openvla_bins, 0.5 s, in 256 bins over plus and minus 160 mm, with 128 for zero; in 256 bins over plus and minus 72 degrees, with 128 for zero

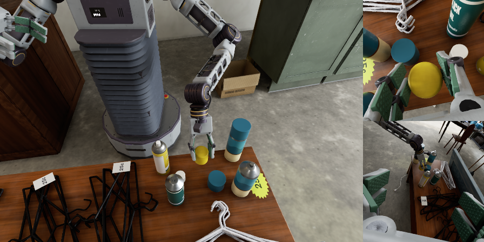R -440 -227 550, 83 50 25, -18 66 -73, 112. L 79 123 724, 9 96 26, -99 12 -7, 57. Camera 730, -2 -68 -73

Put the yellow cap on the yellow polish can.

128 128 128 128 128 128 255 83 76 66 128 129 129 125
